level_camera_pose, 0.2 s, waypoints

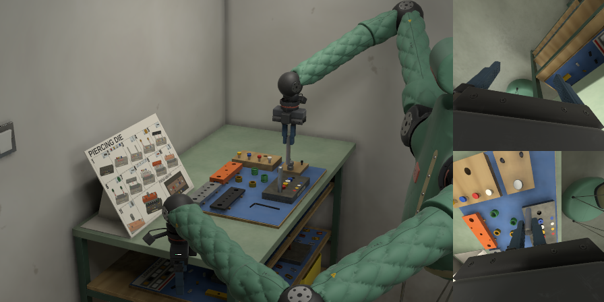R 219 794 2197, 0 100 1, 91 0 -42, 15. L -128 962 1552, 0 100 0, 0 0 100, 110. Base. Camera 960, 0 35 94, 100 0 0
R555699799500600501591500458015 L468741638500600500500500600110 B500500500

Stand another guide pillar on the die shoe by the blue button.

R558702791500600500591500458000
